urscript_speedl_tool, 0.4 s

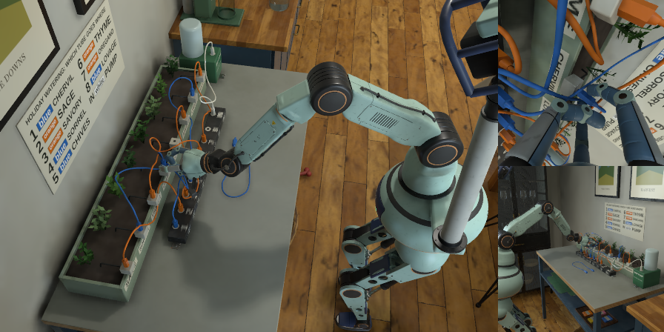R -250 1125 925, -86 43 29, -39 -90 19, 27, tips 0 26 109, 17 9 146, -16 11 146. Base. Camera 2072, 0 77 64, 100 -1 0

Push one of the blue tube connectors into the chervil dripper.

speedl(in_tool([0.007, 0.040, -0.009, 0.04, 0.01, 0.00]), a=5)
rq_move(207)
set_thumb([0.000, 0.000, 0.000])
set_index([0.000, 0.000, 0.000])
set_middle([0.000, -0.003, 0.003])
set_base([0.000, 0.000, 0.000])
